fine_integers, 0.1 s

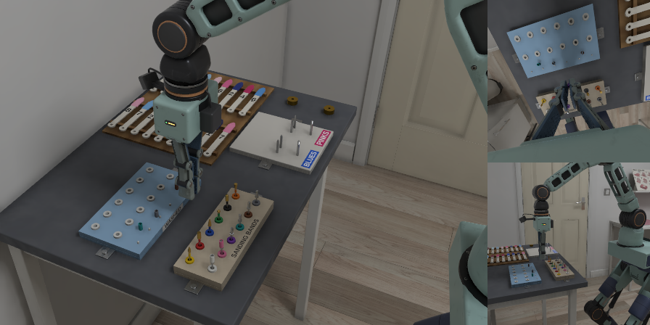R 533 -63 84, 1 0 -100, -16 -99 0, 6. Base. Camera 272 603 686, 19 -77 -61, -96 -26 2
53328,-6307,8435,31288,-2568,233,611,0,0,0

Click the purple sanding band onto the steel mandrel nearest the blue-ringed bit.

48595,-3890,8435,31310,-2577,69,17,6,-1,0
